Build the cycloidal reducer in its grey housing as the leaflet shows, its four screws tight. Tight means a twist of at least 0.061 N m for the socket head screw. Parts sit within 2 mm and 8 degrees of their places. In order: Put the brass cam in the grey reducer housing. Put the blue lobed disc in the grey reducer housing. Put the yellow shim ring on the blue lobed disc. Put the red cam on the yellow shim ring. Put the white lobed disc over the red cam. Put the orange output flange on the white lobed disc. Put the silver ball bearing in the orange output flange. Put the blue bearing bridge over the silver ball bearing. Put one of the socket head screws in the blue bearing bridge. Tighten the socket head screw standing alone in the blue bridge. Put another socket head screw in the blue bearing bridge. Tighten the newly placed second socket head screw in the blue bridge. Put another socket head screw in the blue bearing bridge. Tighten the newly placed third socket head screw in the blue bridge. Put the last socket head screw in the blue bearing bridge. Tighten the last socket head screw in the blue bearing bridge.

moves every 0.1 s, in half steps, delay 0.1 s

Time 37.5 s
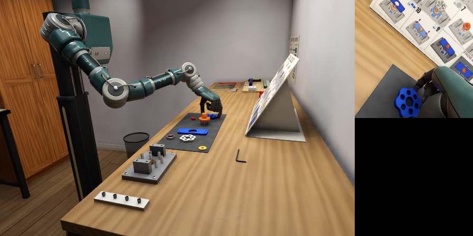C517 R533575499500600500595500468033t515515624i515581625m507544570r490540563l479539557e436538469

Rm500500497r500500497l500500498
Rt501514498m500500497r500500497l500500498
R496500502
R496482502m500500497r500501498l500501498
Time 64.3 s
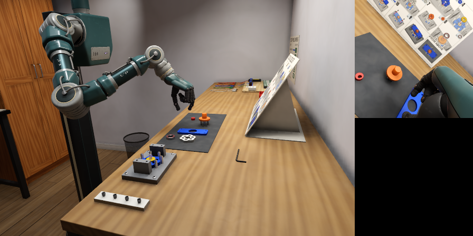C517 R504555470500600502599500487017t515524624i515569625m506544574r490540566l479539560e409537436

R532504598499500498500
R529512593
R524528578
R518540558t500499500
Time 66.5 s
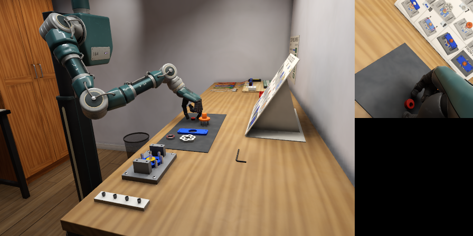C517 R512574496500600500599500488018t515523624i515569625m506544574r490540566l479539560e420545456

hold
Rt500503500i500499500
Rt500505500i500497500
Rt500505500
Rt500505500i500496500
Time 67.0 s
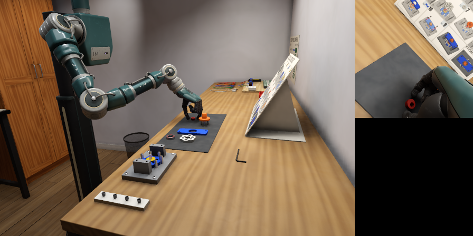C517 R513575496500600500599500488015t515526624i515569625m506544574r490540566l479539560e420545456

Rt500504500i500496500
Rt500504500i500495500
Rt499504500i500495500
Rt499504500i500494500
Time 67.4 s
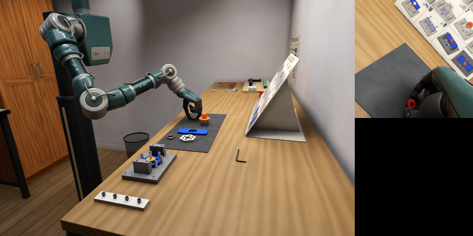C517 R513574496500600500599500488009t516532624i515567626m506544574r490540566l479539560e420545456

Rt500504500i501493500
Rt500505500i501492499
Rt500502499i501494498
Rt501507498i501490497m500500498r500500498l500500498
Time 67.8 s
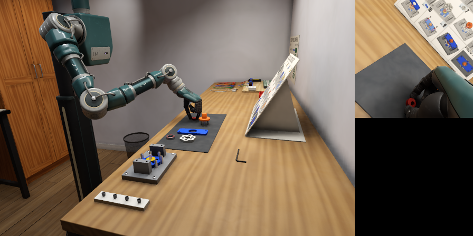C517 R513574496500600500599500488004t515535625i515564627m506544574r490540566l479539560e420545456

Rt501509497i501489497m500500497r500500497
Rt501510497m500500497r500500497l501500497
Rm500500497r500500497
Rm500500497r500500497l501501497
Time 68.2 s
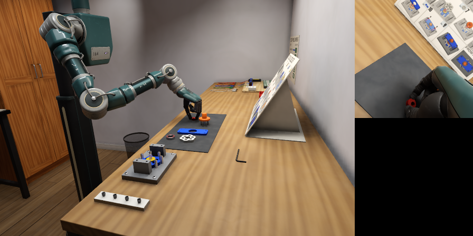C517 R513574496500600500599500488003t515535625i515562626m506544572r490540564l479539558e420545456

Rm500500497r500500497
R498498501
R498480501m500500497r500501497l500500498
R497458499t501508497i502491497m500500497l500500498e514486488
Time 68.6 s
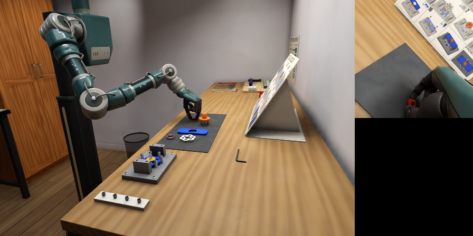C517 R512574496500600500599500488003t515535624i515562626m507544569r490540560l479540555e420545456

R495434491500498500500t501505498i501494498m500500497l500501498
R489422474500496500500t501505499m500500499r500501500l500501500
R479434446500494500500i500495499m500500501r500501501l500500501
R468456420500492500500t501507499m500500502
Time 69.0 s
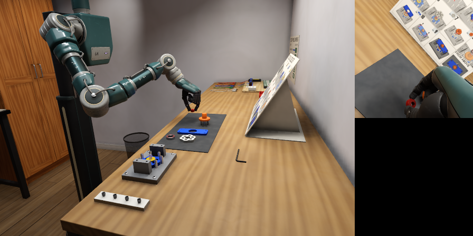C517 R511562493500600500599500489004t515534624i516562626m507544565r490541558l479541553e422541452

R464478406500492500500t501508498i501493499
R463492404500494500500t501506498i501494498r500500501l500500501
R464498402500494500500t500505498i501493498
R462500403500492500500m500500501
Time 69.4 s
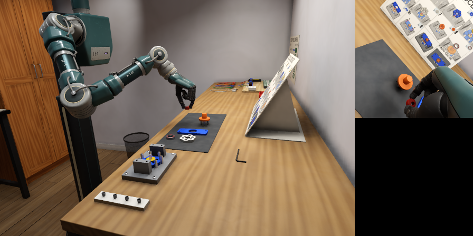C517 R504556474500600500600500495004t515535625i515563626m507544567r490542559l478541554e412537438

R464498402500492500500i501494499
R464498402499494498500e432462445
R462500403499494498500
R461500401500492500500
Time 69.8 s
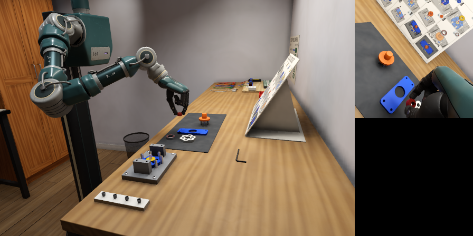C517 R497556452501600499600499500004t515535624i516563626m507544568r490541560l478541554e397531426

R462498403500492500500
R464498402499494498500
R462500403499494498500t502506498i501493498
R462500403500494500500i500494498
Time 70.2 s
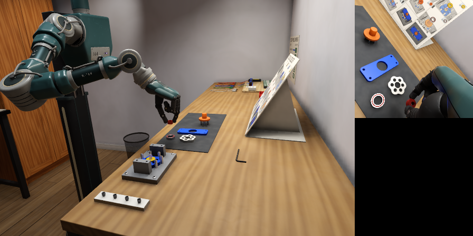C517 R489556430501600499600499506004t515535624i516563626m507544568r490541560l478541554e384522417

R462500403500494500500i500493498
R463502404499494498500i500495499
R467504412499494498500i501494498
R471512425t500507499i501492498m500500499
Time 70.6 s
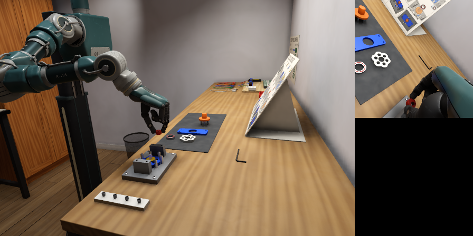C517 R481557408502600499599498511004t516535624i515563626m507544568r490541560l478541554e375514413

R480520452t500508498i501491497m500500498r500500499l501500499
R489526474t500509498r499501498
R495522491t501507498i501494498l500500499
R498512501t501506498i501495499r499500500
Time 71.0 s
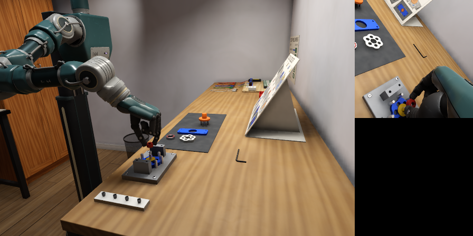C517 R476561395502600499599498512004t515535624i515562626m507544566r490542559l479541554e373513413

R497504504m500500501r500499501l500500501
hold
R499498503r500500501
hold
